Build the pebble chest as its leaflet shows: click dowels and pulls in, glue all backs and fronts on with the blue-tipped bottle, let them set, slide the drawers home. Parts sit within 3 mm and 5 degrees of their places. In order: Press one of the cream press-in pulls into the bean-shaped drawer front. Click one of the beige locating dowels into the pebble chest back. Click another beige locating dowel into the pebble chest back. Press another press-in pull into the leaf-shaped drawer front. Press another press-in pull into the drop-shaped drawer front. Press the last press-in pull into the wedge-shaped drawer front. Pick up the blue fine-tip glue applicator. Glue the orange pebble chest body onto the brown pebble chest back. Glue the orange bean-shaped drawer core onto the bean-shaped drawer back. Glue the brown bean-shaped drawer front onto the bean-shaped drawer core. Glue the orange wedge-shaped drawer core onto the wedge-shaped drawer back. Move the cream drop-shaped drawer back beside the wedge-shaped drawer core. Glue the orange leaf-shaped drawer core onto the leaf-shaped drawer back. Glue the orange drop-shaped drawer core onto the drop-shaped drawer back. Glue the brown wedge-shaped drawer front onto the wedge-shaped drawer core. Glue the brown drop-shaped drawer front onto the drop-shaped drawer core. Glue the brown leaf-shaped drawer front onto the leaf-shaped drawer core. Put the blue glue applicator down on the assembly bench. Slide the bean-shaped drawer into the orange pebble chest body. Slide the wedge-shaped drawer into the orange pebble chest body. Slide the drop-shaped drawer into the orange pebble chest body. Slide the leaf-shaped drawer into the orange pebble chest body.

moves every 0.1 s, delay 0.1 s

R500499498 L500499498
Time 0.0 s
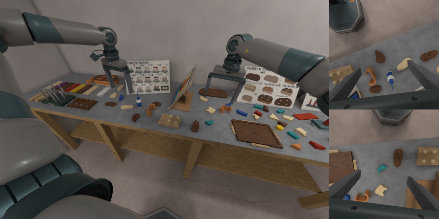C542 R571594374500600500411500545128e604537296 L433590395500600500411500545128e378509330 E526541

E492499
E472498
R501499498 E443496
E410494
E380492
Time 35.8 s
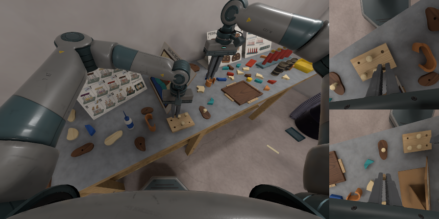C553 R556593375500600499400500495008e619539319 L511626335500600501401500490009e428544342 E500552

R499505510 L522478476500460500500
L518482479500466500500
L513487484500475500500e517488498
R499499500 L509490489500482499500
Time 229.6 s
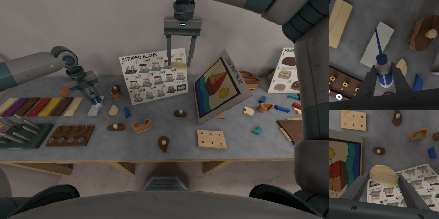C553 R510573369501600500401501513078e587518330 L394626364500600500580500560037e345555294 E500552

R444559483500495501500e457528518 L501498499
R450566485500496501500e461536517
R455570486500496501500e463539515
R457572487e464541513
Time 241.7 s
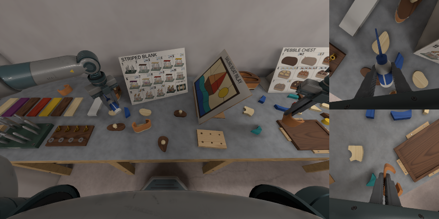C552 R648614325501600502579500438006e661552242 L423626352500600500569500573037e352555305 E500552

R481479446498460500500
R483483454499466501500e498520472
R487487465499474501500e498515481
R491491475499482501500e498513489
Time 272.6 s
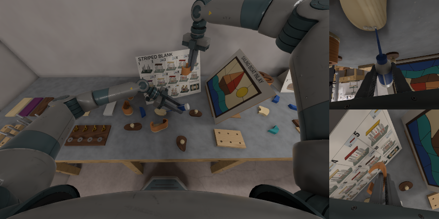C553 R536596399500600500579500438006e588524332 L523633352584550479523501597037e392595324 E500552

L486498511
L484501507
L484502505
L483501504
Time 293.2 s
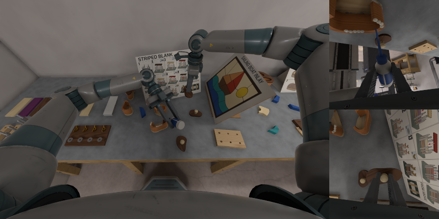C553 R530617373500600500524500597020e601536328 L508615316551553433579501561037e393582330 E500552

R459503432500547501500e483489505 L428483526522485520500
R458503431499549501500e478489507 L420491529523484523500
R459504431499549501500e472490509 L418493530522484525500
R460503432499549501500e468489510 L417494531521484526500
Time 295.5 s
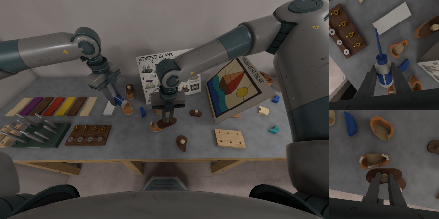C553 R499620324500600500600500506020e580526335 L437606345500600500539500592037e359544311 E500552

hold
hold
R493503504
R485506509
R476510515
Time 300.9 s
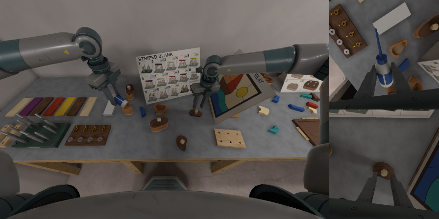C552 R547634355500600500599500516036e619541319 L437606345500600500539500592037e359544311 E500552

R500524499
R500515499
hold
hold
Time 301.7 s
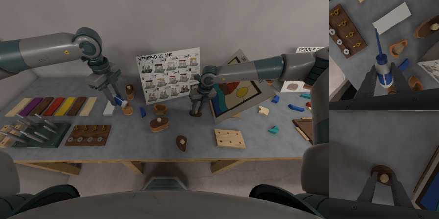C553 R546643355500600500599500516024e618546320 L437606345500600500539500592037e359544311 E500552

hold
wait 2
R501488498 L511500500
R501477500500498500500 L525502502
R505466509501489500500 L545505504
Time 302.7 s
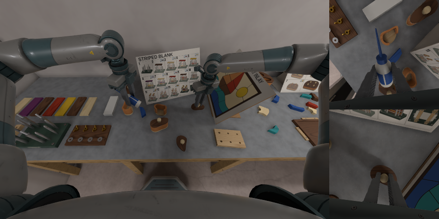C552 R549632361500600500592500539020e619541319 L457609347499600499539501592037e373544323 E500552

R517497543500456500500e491505507 L583510509
R515498538501460500500e490507508 L581510508501500499500
R513499532501466500500e491506507 L578509507
R509498524501475500500 L569508506
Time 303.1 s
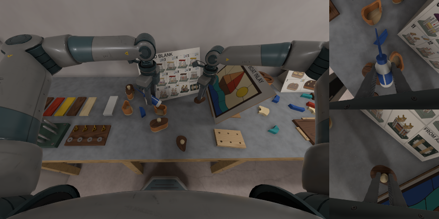C553 R554631374500600499565501576020e617541320 L482612349499600499539501592037e396544335 E500552

R507498516501482500500 L558506505
R503498509 L543504504
L530503503
L516501501
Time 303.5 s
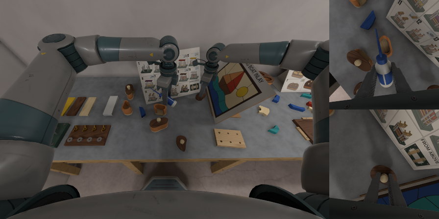C553 R556630380500600500549500587020e615541321 L501614351499600499539501592037e415545341 E500552

L507500500
hold
hold
hold
hold
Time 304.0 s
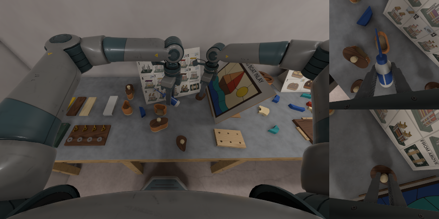C553 R556630380500600500549500587020e615542321 L504615352500600500539500592037e419546341 E500552

hold
L497499499
hold
hold
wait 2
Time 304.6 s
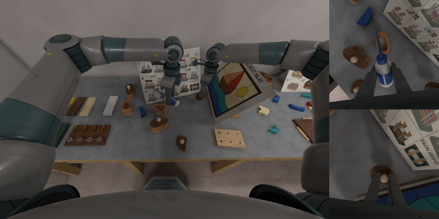C553 R557630380500600500549500587020e615542321 L503615352500600500539500592037e419546341 E500552

L503500496497500493500
L508501493494500485500
L515502489489500473500
L521502487485500464500
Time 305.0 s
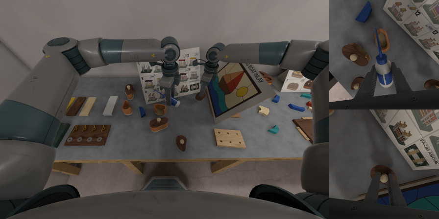C553 R556630380500600500549500587020e615542322 L505615350512599494539500592037e413551341 E500552

L525501485483500457500
L527500484481500454500
L526499484481500454500
L524499486482499456500
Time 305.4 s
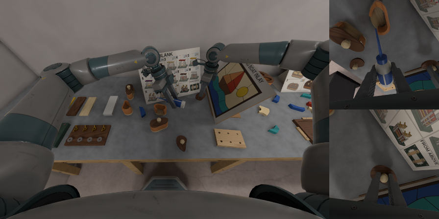C553 R557630380500600500549500587020e616542321 L514616345554580475540501592037e398573334 E500552

L519503490486499463500
L514508493489498471500
L508512495493499482500
L504514497
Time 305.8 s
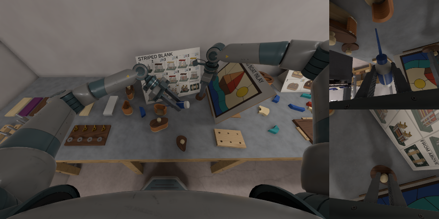C553 R557630380500600500549500587020e616542321 L519618343578553466539501592037e393594325 E500552

L503511499
L504508502
L505504505
L506502508
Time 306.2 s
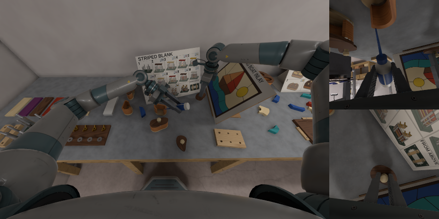C553 R557630380500600500549500587020e615542322 L520621343580550466539501592037e393597324 E500552

L505500510
L503499513
L500496514
L495494515
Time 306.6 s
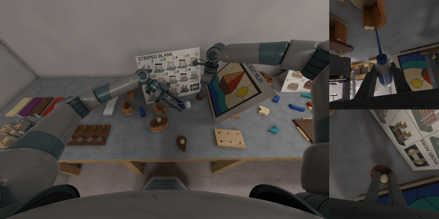C553 R557630380500600500549500587020e615542322 L522622347579550465540501592037e396597326 E500552

L491496513
L486499510
L483502507
L482502505
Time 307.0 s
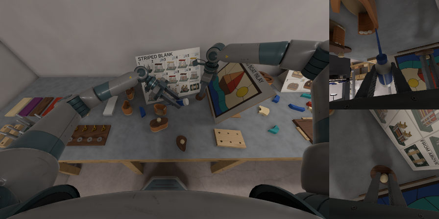C553 R557630380500600500549500587020e615542321 L519621351579550466539501592037e396596326 E500552

L482501504
L482500504
L482499503
L481499503
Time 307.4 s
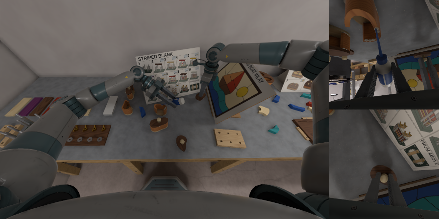C553 R557630380500600500549500587020e615542321 L513621353579550466539500592037e392596324 E500552

L481496501
L481494498
L482495493
L484498490
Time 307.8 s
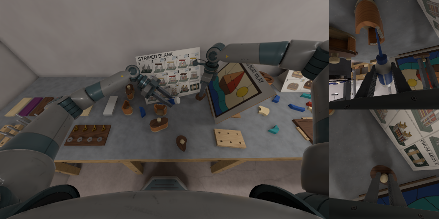C553 R557630380500600500549500587020e615542321 L507621353580550466539500592037e388595323 E500552

L489501487
L494502487
L500502485
L504501485
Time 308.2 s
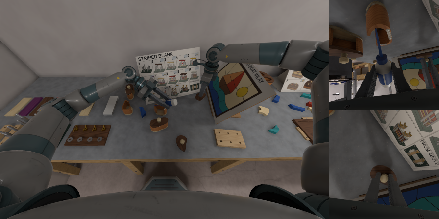C553 R557630380500600500549500587020e616542322 L505621350580550466539500592037e385595321 E500552

L506500485
L507499486
L505499490
L503499494
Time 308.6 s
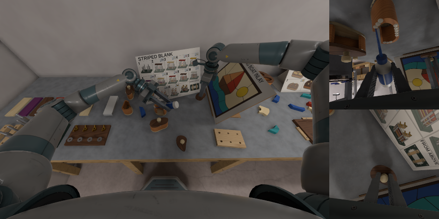C553 R557630380500600500549500587020e615542322 L506621346579550466539500592037e384596320 E500552

hold
hold
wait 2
R491498497500492500500 L500488498
R481496496500483500500 L499475497501501501500
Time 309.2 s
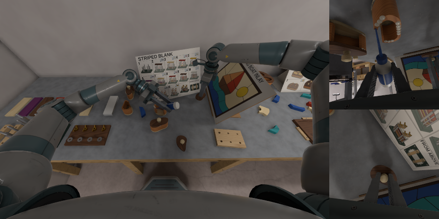C553 R557630380500600500548500587020e615542322 L507621345579550466539501592037e384596320 E500552

R467494493500471500500 L490460489503504506500
R457491492500462500500 L479452479506509512500
R449490490500455500500 L464451466511515519500
R444489490500451500500 L452454457514520525500
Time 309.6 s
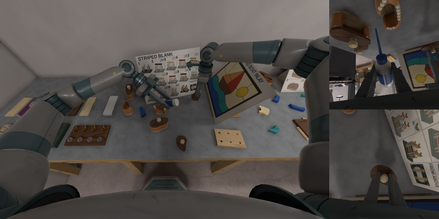C553 R547629379500600500519500598020e611541324 L503610341574557464544500590037e382589322 E500552

R442490489500450500500e460496520 L444457452518523528500
R442489489500449500500 L440458451520524529500
R442489489500449500500 L439459452522524529500
R442489489500449501500 L438459453524524527500
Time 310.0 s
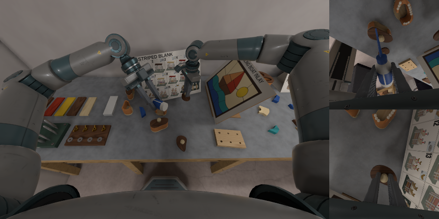C553 R526626376500600500458500591020e597540332 L484595325541584465566499575037e378561326 E500552

R442490489500449501500 L440458456525523525500
R442490489500449501500 L443459458525523523500
R443490489501449500500 L450462463523520520500
R445489490501451500500 L458468469520517516500
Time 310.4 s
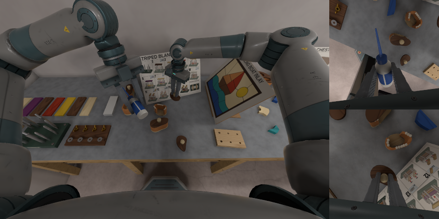C553 R510623373500600500420500560020e587540335 L468584314515597482581498558037e377545325 E500552

R451491491501456500500 L469475477515513511500
R458492492500463500500 L479482484511509508500e496470491
R468494494500471500500 L488490491506506505500e498480493
R477495495500479501500 L495494495e499489496
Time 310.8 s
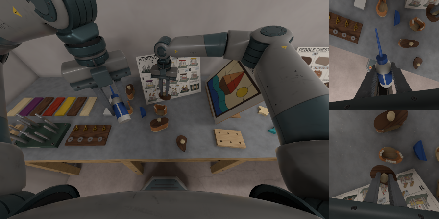C553 R495620371500600500401500517020e574541339 L458577307502600498588499547037e377530323 E500552

hold
R495498498501494501500
hold
R500499499500499500500
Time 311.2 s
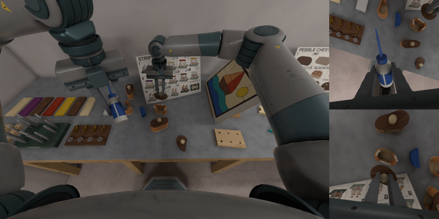C553 R490620370500600500400500503020e569541340 L457576307500600500589500545037e377527321 E500552

hold
hold
hold
hold
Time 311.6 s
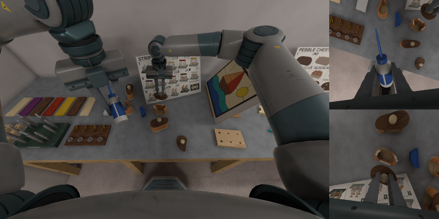C553 R490620370500600500400500502020e569541340 L457576307500600500589500545037e377527321 E500552

hold
R502499498 L503499498
hold
L503499498
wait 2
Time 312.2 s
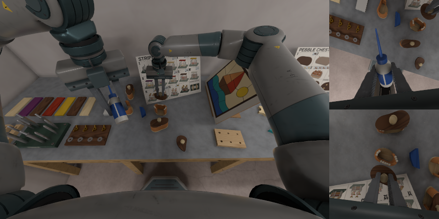C553 R490620370500600500400500502020e569541340 L457576307500600500589500545037e377527322 E500552

hold
R501502490e500498500
R501506481
R500510470
R500512465
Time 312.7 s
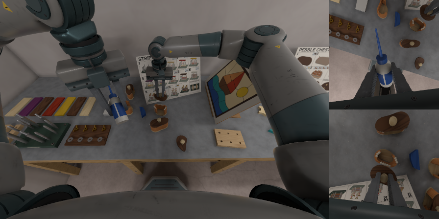C553 R490621368500600500400500502020e570540339 L458576306500600500589500545037e377527322 E500552

R500516469
R501518478
R501518488
R501515494
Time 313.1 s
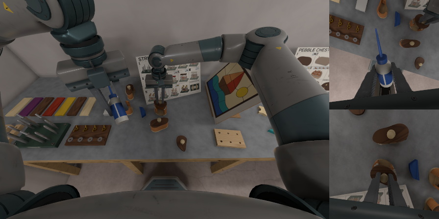C552 R490625359500600501400500502020e571542340 L458576307500600500589500545037e377527322 E500552

R500511497
R500508498
hold
R501502499
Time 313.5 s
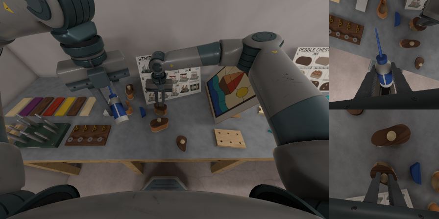C553 R490630358500600500400500502020e571545340 L458576307500600500589500545037e377527322 E500552

hold
hold
R501500499500500500512
hold
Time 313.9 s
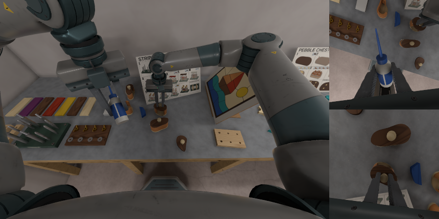C552 R490630358500600500400500502020e571545340 L458576307500600500589500545037e377527322 E500552

hold
hold
R501493499
R501483499
R505472496500505500500
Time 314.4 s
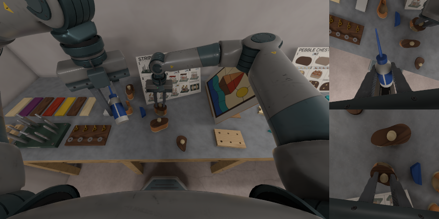C553 R490630358500600500400500502032e571545340 L458576307500600500589500545037e377527322 E500552

R514465491500514500500
R525467484500526500500
R535476478500536500500e534479490
R541485475500543500500e539482488
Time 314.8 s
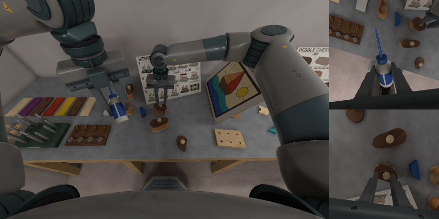C553 R493621356500600500401500514032e576539338 L458576306500600500589500545037e377527322 E500552

R543490474500545500500
R541492476500543500500
R536494479499537500500
R528495483499530500500
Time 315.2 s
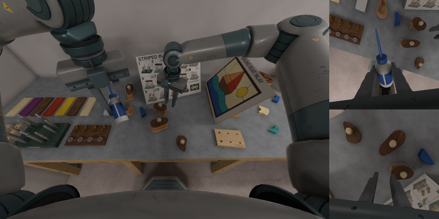C553 R505617348500600501418499557032e588533334 L458576307500600500589500545037e377527322 E500552

R520497487499522500500
R513497491500514500500
hold
hold
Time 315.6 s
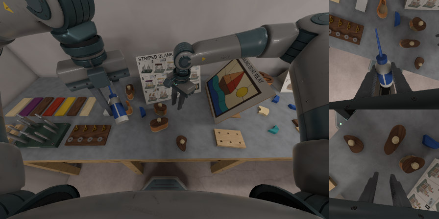C552 R513616344500600501438499578032e595532331 L458576307500600500589500545037e377527322 E500552

hold
hold
hold
B500505500
B500515500
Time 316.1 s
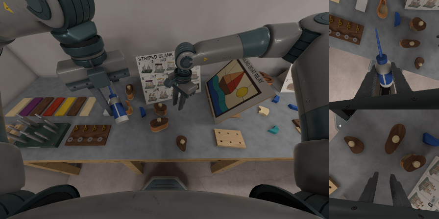C553 R514616343500600501439499580032e596532331 L458576307500600500589500545037e377527322 E500552

B500527499
R496499499500500499500 B500537499
B500547500
B500555500
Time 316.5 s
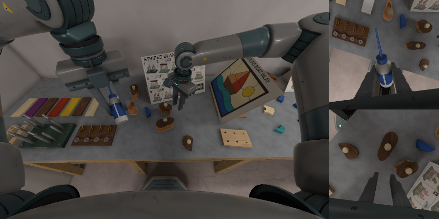C552 R513616343499600501439499580032e597532331 L457576307499600500589501545037e378527322 E500552

B500562499
B500566499
B500569499
B500571499
